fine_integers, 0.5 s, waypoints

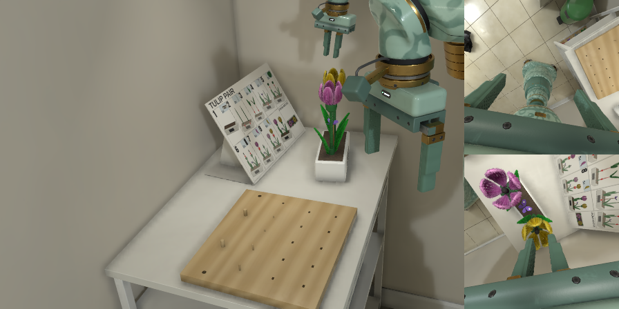R 98 -730 370, 8 -10 -99, 55 -83 13, 22. L 445 64 471, 0 0 -100, 0 -100 0, 110. Base. Camera 826 552 817, -25 -85 -47, -94 33 -10
9759,-72989,36990,28960,8729,817,2160,44536,6383,47085,-31410,-21,16,11000,0,0,0

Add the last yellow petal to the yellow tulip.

10512,-69323,40450,31446,85,65,2160,44547,6383,47091,-31417,-20,19,11000,-1,-1,-1
